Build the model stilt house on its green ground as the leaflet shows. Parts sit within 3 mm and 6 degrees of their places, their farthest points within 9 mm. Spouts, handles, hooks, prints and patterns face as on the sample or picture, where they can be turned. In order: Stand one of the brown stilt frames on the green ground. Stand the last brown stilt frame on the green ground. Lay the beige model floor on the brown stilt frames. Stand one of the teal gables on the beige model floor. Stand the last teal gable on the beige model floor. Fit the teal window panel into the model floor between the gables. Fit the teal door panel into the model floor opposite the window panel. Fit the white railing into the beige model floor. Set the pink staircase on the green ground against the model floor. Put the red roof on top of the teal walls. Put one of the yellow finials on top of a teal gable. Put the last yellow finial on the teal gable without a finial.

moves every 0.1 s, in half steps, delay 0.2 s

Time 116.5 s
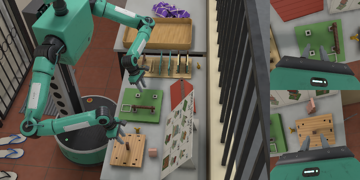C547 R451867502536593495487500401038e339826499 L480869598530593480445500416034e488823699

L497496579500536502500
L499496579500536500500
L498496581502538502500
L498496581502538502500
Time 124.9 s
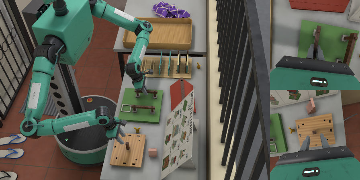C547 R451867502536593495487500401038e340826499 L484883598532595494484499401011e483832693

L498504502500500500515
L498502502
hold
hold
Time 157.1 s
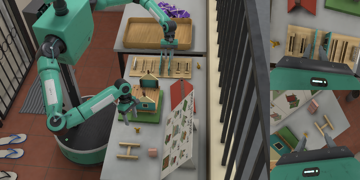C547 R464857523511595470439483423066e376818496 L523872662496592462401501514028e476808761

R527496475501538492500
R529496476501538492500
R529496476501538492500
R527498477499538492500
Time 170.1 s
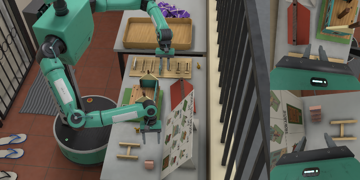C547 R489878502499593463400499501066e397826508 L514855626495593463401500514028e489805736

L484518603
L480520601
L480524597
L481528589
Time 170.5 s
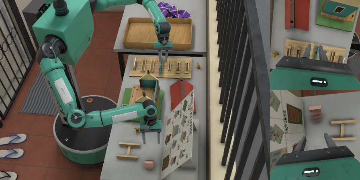C547 R489878502499593463400499501066e397826508 L512860648496593464401501513028e480803756

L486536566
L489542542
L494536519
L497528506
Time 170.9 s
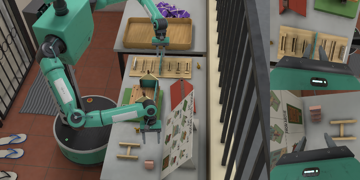C547 R489878502499593463400499501066e397826508 L509868663496593464401501513028e472804767

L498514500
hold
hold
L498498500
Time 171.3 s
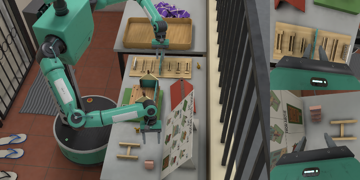C547 R489878502499593463400499501066e397826508 L509872664496593464401500513028e472805767

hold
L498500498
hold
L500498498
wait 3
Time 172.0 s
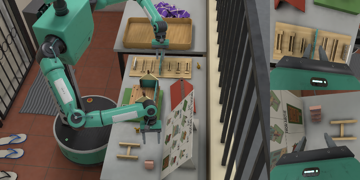C547 R489878502499593463400499501066e397826508 L509872664496593464401500514028e472805767

L497514494
L497532488500502502500
L496540484
L496536486
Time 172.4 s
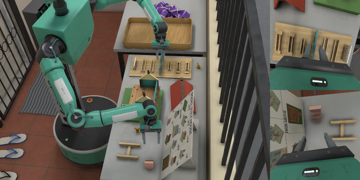C547 R489878502499593463400499501066e397826508 L509875662495593464401500514028e473807765

L495528489
L495518495
L498508498
hold
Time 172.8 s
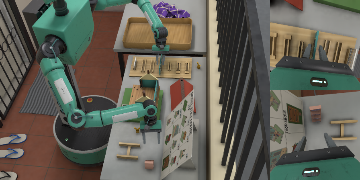C547 R489878502499593463400499501066e397826508 L508882660494593464401499514028e474810763

hold
L498498500500500500472
hold
hold
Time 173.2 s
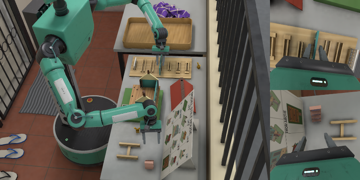C547 R489878502499593463400499501066e397826508 L508882660494593464401499514018e474811763

hold
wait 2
L498484500e506490497
L496468498
L487454492
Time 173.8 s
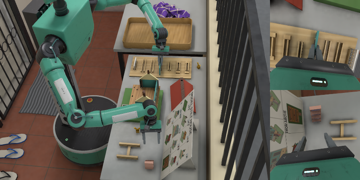C547 R489878502499593463400499501066e397826508 L508882660494593464401499514005e474810763

L472446481
L450444468
L432448456
L423454449
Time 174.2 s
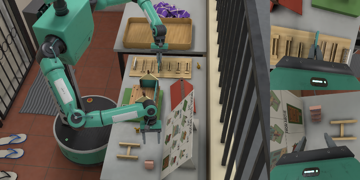C547 R489878502499593463400499501066e397826508 L504872657494593464401500514005e475806763

L419458443
L420460439
L424458437e534500446
L431458432e538498433
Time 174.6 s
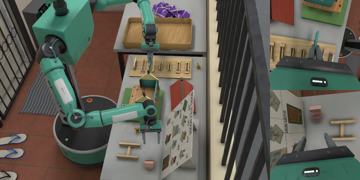C547 R489878502499593463400499501066e397826508 L487863646494593464401500514005e479807756

L437456425e541500421
L444456420e541498408
L453456415500502498500
L467456411
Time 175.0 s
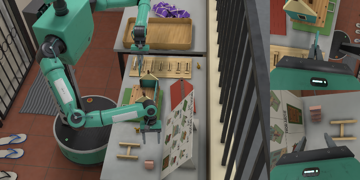C547 R489878502499593463400499501066e397826508 L473854630494593464401499514005e488806739

L479456410
L493458406
L503460405
L511460404
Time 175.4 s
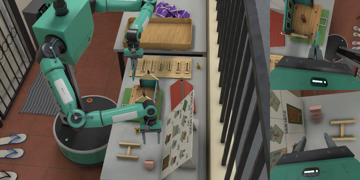C547 R489878502499593463400499501066e397826508 L466845610495593465401500515005e494804716

L515462406
L515468408
L516478415498500498500
L512500436
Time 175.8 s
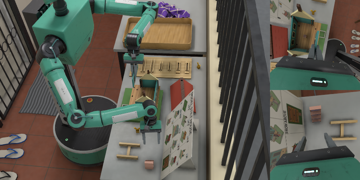C547 R489878502499593463400499501066e397826508 L469837589494593465401500515005e495800695

L507520459
L504526481
L502522498
L498512504
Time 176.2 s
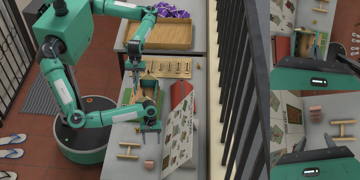C547 R489878502499593463400499501066e397826508 L471838576495593464401500515005e493801685

hold
hold
hold
hold
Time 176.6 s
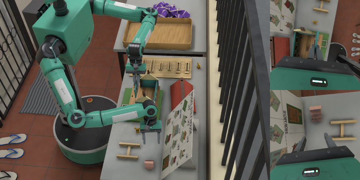C547 R489878502499593463400499501066e397826508 L471840575495593464401500515005e493802686

hold
L501496506
hold
L498498504
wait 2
